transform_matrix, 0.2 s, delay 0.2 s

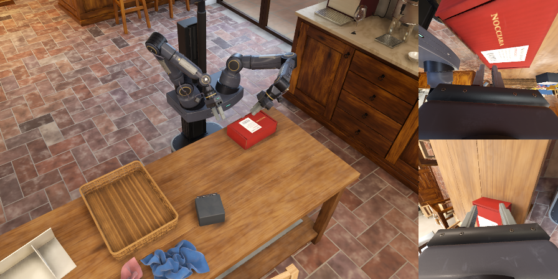R 392 -172 905, 64 4 -77, -77 -4 -64, 50. L 442 27 883, -24 -63 -74, 93 -36 0, 16. Base. Camera 1478 -1025 2112, -58 41 -71, 58 81 0
right matrix: 0.051 -0.766 0.640 0.392 -0.999 -0.036 0.036 -0.172 -0.005 -0.641 -0.767 0.905; gripper: 0.050
left matrix: 0.267 0.934 -0.239 0.442 0.692 -0.358 -0.627 0.027 -0.670 0.002 -0.742 0.883; gripper: 0.016
base: 0.000 0.000 0.000

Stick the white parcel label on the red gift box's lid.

right matrix: 0.051 -0.767 0.640 0.392 -0.999 -0.037 0.036 -0.171 -0.004 -0.641 -0.768 0.905
left matrix: 0.266 0.934 -0.239 0.452 0.692 -0.358 -0.627 0.103 -0.671 0.001 -0.742 0.914; gripper: 0.050
